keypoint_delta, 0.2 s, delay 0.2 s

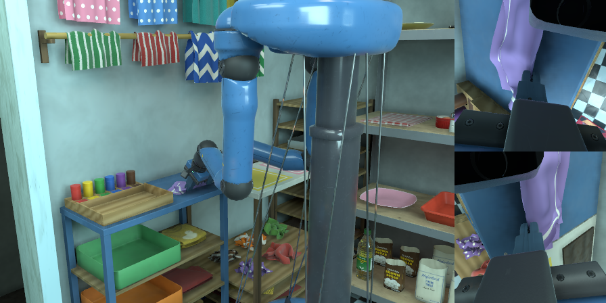R -85 566 1756, -49 80 34, -59 -59 55, 2. L -162 564 1674, -37 80 46, 59 59 -55, 2. Base. Camera 1323, 0 24 97, 100 1 0

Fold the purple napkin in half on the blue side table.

R509509493493492505499497500 L508509492494494506500498501 B500500500
